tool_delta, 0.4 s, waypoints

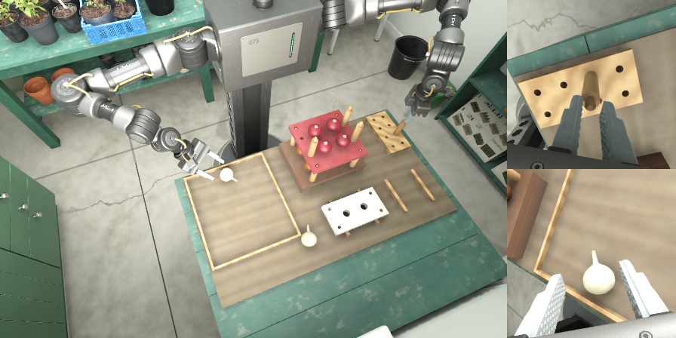R -136 933 510, 65 76 -7, -52 37 -77, 58. L 590 929 732, 0 100 1, -15 1 -99, 19. Base. Camera 1068, 0 88 48, 100 0 0

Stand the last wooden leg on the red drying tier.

R500500500 L500500514500500501500 B500500500
